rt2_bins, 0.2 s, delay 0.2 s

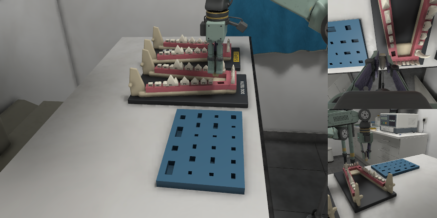R 601 48 135, 1 0 -100, -13 -99 0, 17. Camera 599 960 538, 16 -84 -52, -99 -15 -7

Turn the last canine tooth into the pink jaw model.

0 126 123 124 128 128 136 230
